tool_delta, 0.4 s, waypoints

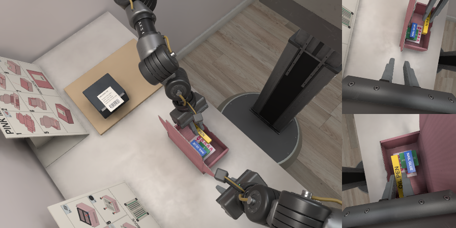R 33 785 284, 29 90 -33, -75 0 -66, 15. L 96 708 92, -27 91 32, 75 0 66, 23. Base. Camera 864, -7 91 40, 100 7 0

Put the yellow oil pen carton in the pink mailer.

R506498505500498500497 L501500500 B500500500
